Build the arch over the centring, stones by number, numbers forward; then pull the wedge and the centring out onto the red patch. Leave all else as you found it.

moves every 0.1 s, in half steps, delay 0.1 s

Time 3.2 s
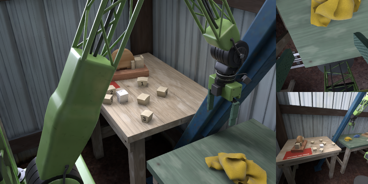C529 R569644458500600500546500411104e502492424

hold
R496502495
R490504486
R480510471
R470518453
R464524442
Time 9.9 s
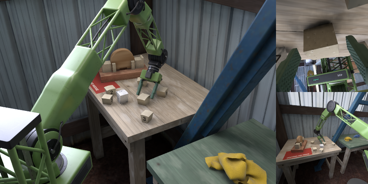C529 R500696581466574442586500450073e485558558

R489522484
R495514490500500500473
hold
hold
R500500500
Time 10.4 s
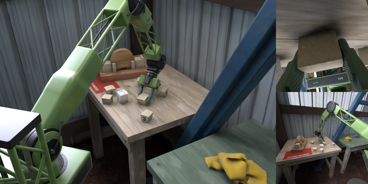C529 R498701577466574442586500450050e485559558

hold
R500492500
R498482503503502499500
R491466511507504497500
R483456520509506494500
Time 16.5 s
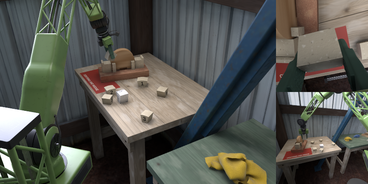C529 R451660650527596511542499409050e421527555

R475524588513524468500
R481538575511520471500
R488540554508516479500
R494534532504510486500
R499524516503504492500
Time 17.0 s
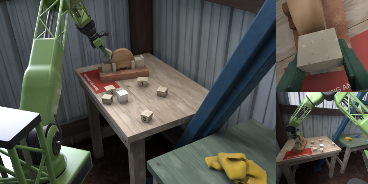C529 R446667669551585513524500403050e411544570

hold
R500500500501500498500
hold
hold
R500504500
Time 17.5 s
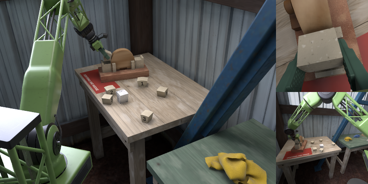C529 R446670670553584513523500403050e410545571

R498508499
R498514499
R499514497498502499500
R498514499
R498512499500500500500
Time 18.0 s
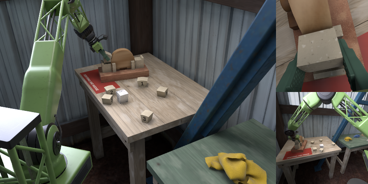C529 R446673670553584512522499403050e410548573

R498508499
hold
hold
hold
R500502500500500500521
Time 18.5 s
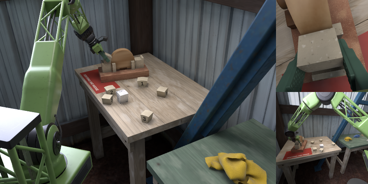C529 R446675670553584512523500403050e410548573

hold
hold
R500500500
hold
hold
R497494501
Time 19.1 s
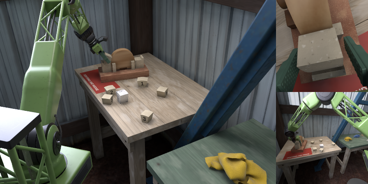C529 R446675670553584512523500403071e410548573

R494486498
R492476497
R492468497
R501458503
R516450505
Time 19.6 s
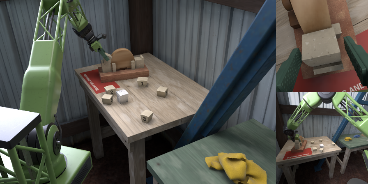C529 R444668670553584512523500403071e409544570

R536446504498500503500
R557444496496502510500
R573448482497506519500
R580458463495508530500
R582472445493510538500
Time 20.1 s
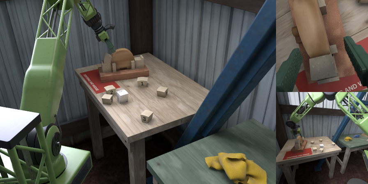C529 R459654666542590508519500402071e422536563

R582488434492510547500
R580508430491512551507
R578524429493514552500
R573540433494514555500
R572552439495512556500
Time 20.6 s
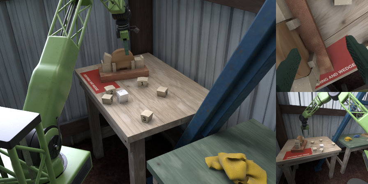C529 R480657648498600500508500400078e450533555

R572562446495512556500
R568570453498514556500
R565578461499514554500
R560584469500512549500
R552584478500510545500
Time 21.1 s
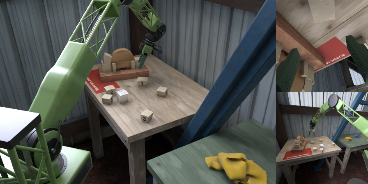C529 R498676636451587502496500400078e481551555

R538576484501508536500
R526560488502506527500
R513542494501504517500
R507526497
R500510500501502503500
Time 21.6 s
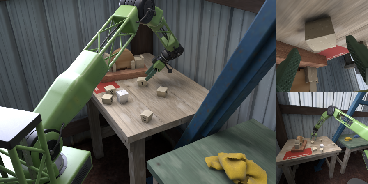C529 R504690633434575506491500400078e496568558

hold
hold
R500500500
R497504501
R493512500
R483522501
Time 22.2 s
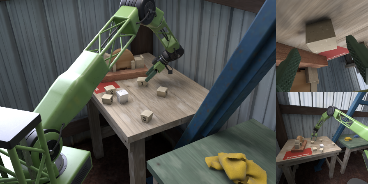C529 R504691633433574506491500400078e496569558

R474530500
R471534501498500499494
R473532502
R477526502500500500489
R483520501
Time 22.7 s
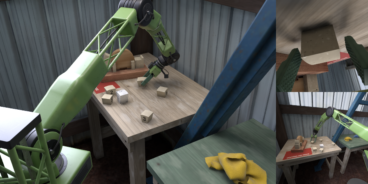C529 R497699634433574506491499400070e493571561

R490510501500500500472
hold
R500500500
hold
hold
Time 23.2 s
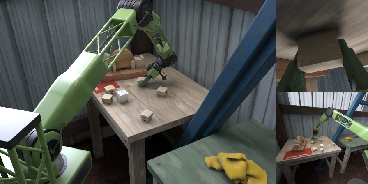C529 R496701634433574506491500400050e493572562

hold
R500496500501498498500
R500486500501494498500
R500472500500486496500
R501462503499472490500
R502456508502456482500
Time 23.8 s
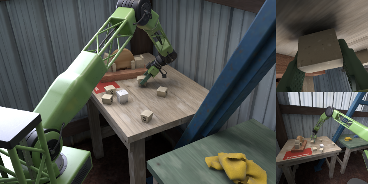C529 R496696634436577499502500400050e490570562

R504454517505442477500
R508456524508432476500
R511462531510426476500
R515468536513424475500
R518468539518424476500
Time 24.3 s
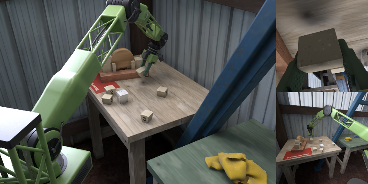C529 R498686641463589474559501420050e477568569

R520470543521424478500
R519472545525424483500
R518474547525424487500
R517472548528424489500
R514472549530424493500
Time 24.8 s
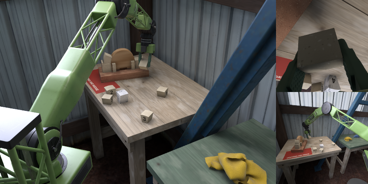C529 R503679653494598481597501477050e467563570

R512468548530424498500
R509472550528426501500
R505472548527430505500
R503472544525432509500
R501474543523434512500
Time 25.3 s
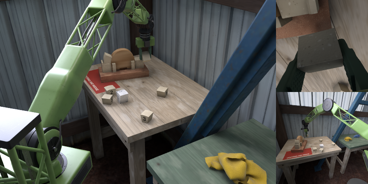C529 R505671665497600504590501543050e466557567

R495474542522436514500
R489476540520436517500
R484476540519434519500
R475478539517432522500
R466480535513428525500
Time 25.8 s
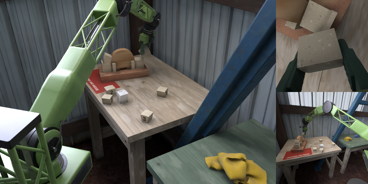C529 R501665676475596513549501587050e472564569

R457492527509426527500
R451504518508428529500
R452512508504434528500
R460520500499444523500
R471526498498460518500
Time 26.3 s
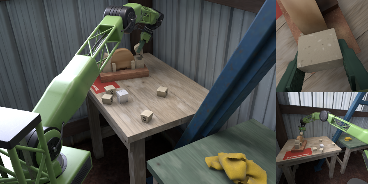C529 R490666680451587494489501599050e475589580

R482522495500474512500
R492512497500486507500
R497504498
hold
hold
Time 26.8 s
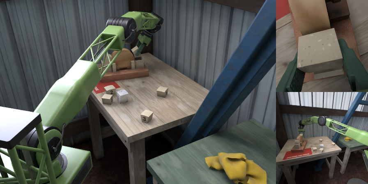C529 R487670680447584488477500597050e475598583

R502504501
R502508501
R503514499498500499500
R503514499
R503514499
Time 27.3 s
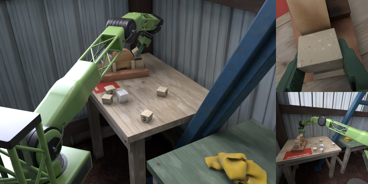C529 R488673680447584487477501597050e475600584

R503510499
R502506501
R500504500
hold
hold
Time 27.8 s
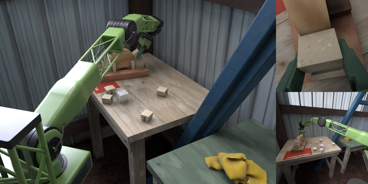C529 R488675680447584487477500597050e475601584

hold
R500500500500500500521
hold
hold
hold
hold
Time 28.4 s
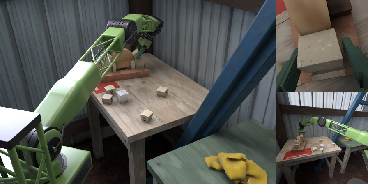C529 R488675680447584487477500597071e475601584

hold
R502494501
R505486503
R508476503
R509468501
R499456497
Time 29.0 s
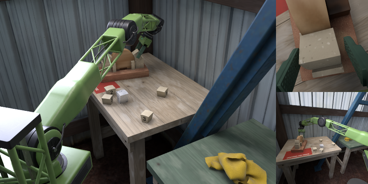C529 R489671680447584487477500597071e476601584

R483446494
R461440490
R441442484500498500500
R428448476500496500500
R423454465500496500500
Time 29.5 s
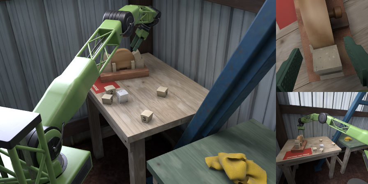C529 R482658678447584487477500597071e471587581

R426466456500496500500
R433480448499494502500
R446494440499494502500
R453506432500492500500
R460514425500492500507
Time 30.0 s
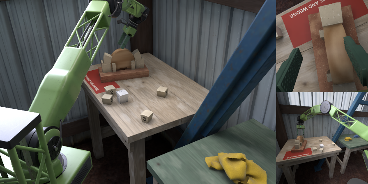C529 R462651664447583484472500596071e458557571

R468528419500492500500
R479540413500492500500
R483548407498492499500
R491558402497490501500
R496566401499490502500
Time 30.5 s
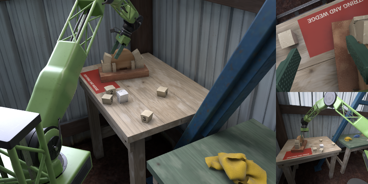C529 R455661641448583480465500594078e455544562

R501574404500490500500
R503578409500490500500
R502578421498492499500
R502572433498494499500
R499560452500494500500
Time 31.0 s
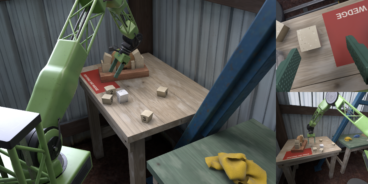C529 R455681617450583476457500590078e459543560

R500544469
R500526486
R499510494
hold
hold
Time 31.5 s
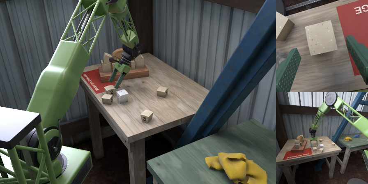C529 R454690611450583475455500589078e460545561

hold
R497508498
R492518495
R484528492
R479534489500500500494
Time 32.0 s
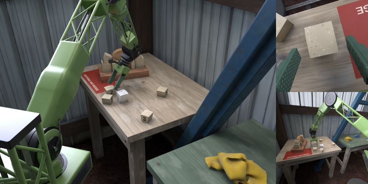C529 R453693610450583475455500589078e459547563

R479536489
R480534490500500500492
R485526493
R492516495500500500473
R497506498
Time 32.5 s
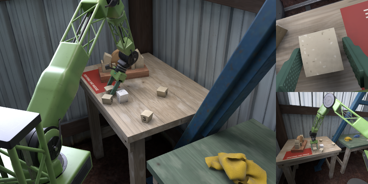C529 R448701608450583475455500589059e458550566

R498502499
hold
R500498500
R500492500500502500500
R501480503501506498500
R506464509500516496500
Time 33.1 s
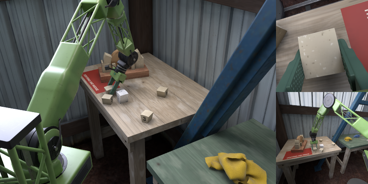C529 R448700608450583476456500590050e458549565

R514454518502530494500
R527446529502546489500
R539442536502560485500
R546444543502568482500
R553450547500572481500
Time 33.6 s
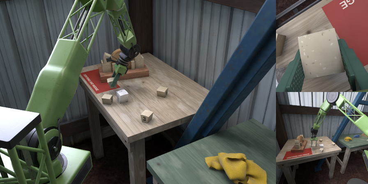C529 R454687615453588496494501600050e459536554

R556454547497574482500
R555456544496574483500
R550460541495568485500
R542464538492562486500
R537466535491556487500
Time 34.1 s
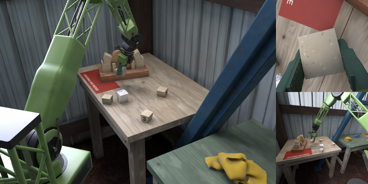C529 R468675626472594518557501582050e456527546

R534470533492552490500
R531472529491550492500
R529472530491550492500
R526472530490550494500
R525472532489550495500
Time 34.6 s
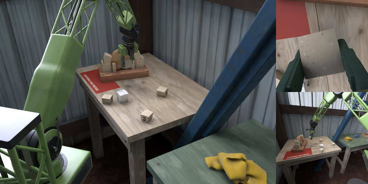C529 R477668635489598519589501546050e453525546

R525474532487552494500
R524472534486554496500
R521470537487558499500
R522472544486562500500
R518470549483568501500
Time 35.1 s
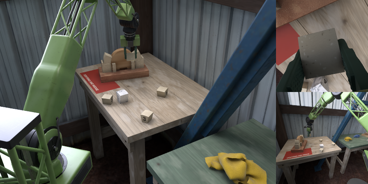C529 R483660644499600509600501497050e452530551

R515470555483570504500
R513474558485572505500
R508480562486570508500
R502486565486568510500
R496494566488568511500
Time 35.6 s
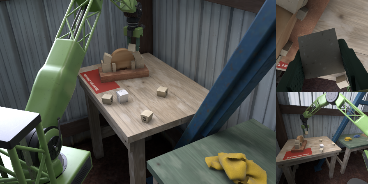C529 R487653659495600495578500437050e455546564

R492504568490568512500
R487514565493562512500
R487524558495554511500
R488524542496542510500
R495524527498528506500
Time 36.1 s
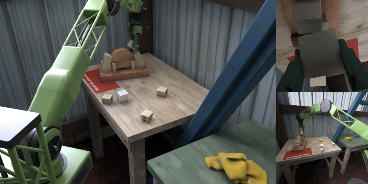C529 R484656676481598493532500405050e459566576

R496516514500514504500
hold
hold
hold
R500498500
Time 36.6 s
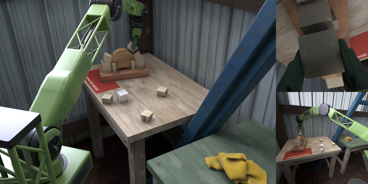C529 R483659679478597495523500403050e460569577

hold
R500500500
R502506501501502498500
R503512499
R503514499
R502514501
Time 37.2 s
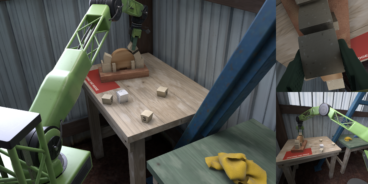C529 R484661679479598495523500403050e460569577

R502514501
R500508500
R500504500
R500502500
hold
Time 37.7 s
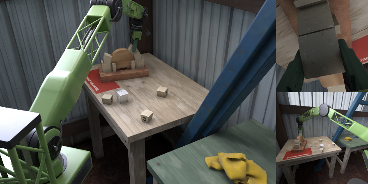C529 R484664679479598495523500403050e460570577

hold
R498502499500500500521
R500500500
hold
hold
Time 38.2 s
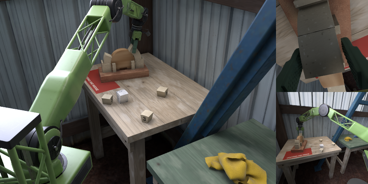C529 R484664679479598495523500403071e460570577

hold
R502492501
R504480500
R509468501
R515460502
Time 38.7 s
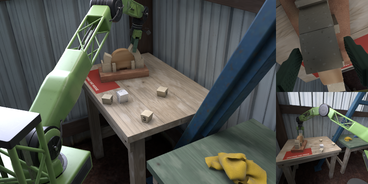C529 R485660679479598495523500403071e460570577

R525460502
R534464498
R548478488499496497500
R556494474500492496500
R561510456500486496500
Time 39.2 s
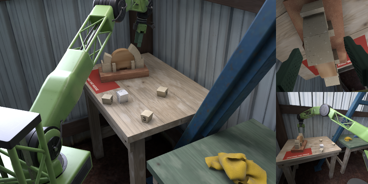C529 R496653676480598495525500403071e465569575

R560520439502480494500
R557528425503474492500
R552530414505470492500
R545532410505468492500
R544534407504468490507
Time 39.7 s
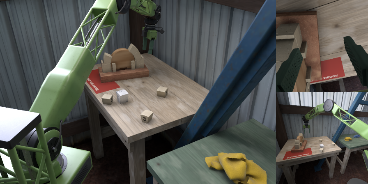C529 R510661656488599494548501412071e471554563

R541536405504466490500
R540536400504464493500
R537536396504464493500
R536540395506464494500
R532542393506464494500
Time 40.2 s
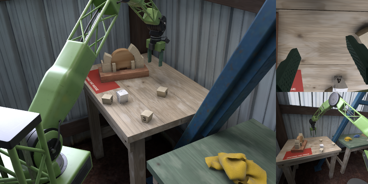C529 R520671629496600497574501433078e476540550

R533540391505466496500
R528544399502472497500
R523546411502478497500
R515546431501484498500
R510542450500492500500
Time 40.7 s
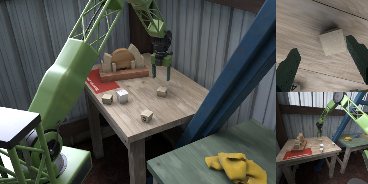C529 R527683604500600500588500453078e482535540

R505536473500496500500
R503526488
R500514496
hold
R500500500
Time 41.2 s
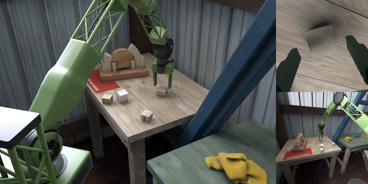C529 R527689600500600500589500454078e485536540

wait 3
R502510501
R502520501
R502536501
R499542502500502500494
R499546502
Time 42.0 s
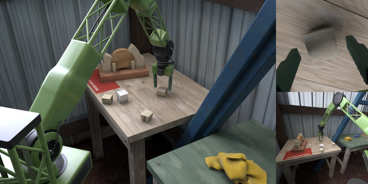C529 R528694600500600500589500454078e487541543

R500542500500500500490
R500530500
R500520500500500500473
hold
hold
